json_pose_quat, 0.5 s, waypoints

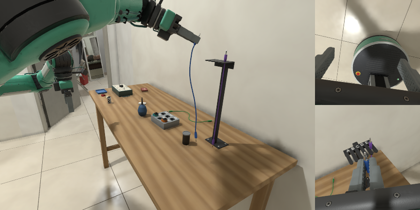R 815 -200 419, 78 -44 -45, -46 -89 8, 8. L 454 211 130, 0 0 -100, 0 -100 0, 110. Camera 399 -635 427, 50 78 -37, 84 -54 1
{"right": {"position": [0.815, -0.200, 0.419], "rotation": [0.158, 0.832, -0.179, 0.501], "gripper": 0.008}, "left": {"position": [0.454, 0.211, 0.130], "rotation": [0.000, -1.000, 0.000, 0.001], "gripper": 0.110}}

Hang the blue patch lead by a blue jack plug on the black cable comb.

{"right": {"position": [0.818, -0.213, 0.415], "rotation": [0.171, 0.787, -0.237, 0.543], "gripper": 0.000}}
